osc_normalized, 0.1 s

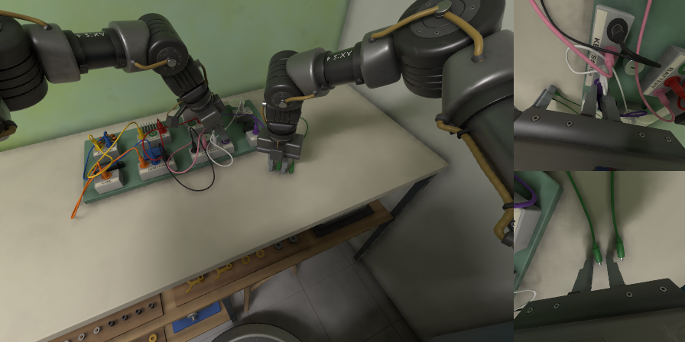R 572 -57 15, 0 0 -100, -28 -96 0, 25. L 647 99 77, 14 -31 -94, 91 41 0, 11. Base. Camera 127 0 534, 64 0 -77, 0 -100 0

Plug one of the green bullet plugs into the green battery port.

[0.000, -0.003, -0.002, 0.000, 0.000, 0.000, 1.00, -0.001, 0.004, -0.032, 0.000, 0.000, 0.000, 1.00, 0.000, 0.000, 0.000]
